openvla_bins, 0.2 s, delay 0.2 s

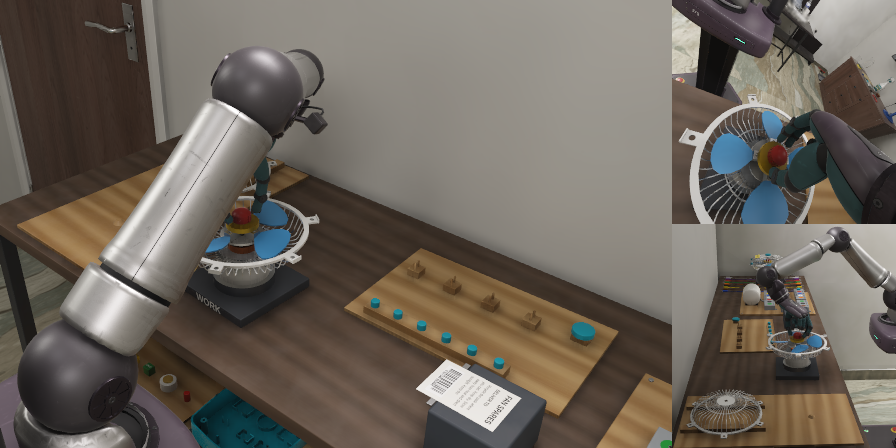R -154 -23 1175, -4 85 52, -85 25 -47, 39, tips 15 20 125, 24 73 126, 6 74 125, -10 40 66, -22 39 60. Base. Camera 751, 3 -86 -52

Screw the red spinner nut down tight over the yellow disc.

128 128 128 128 126 128 103 128 128 128 128 128 128 128 128 128 128 128 128 128 128 128 128 128 128
